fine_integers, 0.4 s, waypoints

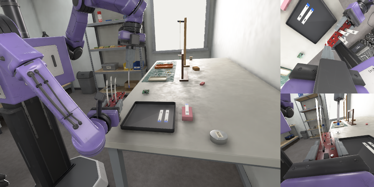R 497 -25 89, -26 97 0, 97 26 0, 49. L 536 71 218, -14 -16 -98, -71 -67 21, 0. Camera 816 -465 330, -39 85 -37, 92 38 -9
49653,-2457,8858,-10153,-13207,-10145,4923,53640,7137,21768,26967,-11590,-1046,0

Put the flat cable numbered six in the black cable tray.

49647,-2444,8871,-10156,-13204,-10146,3922,58099,7429,20433,26924,-4315,-660,0
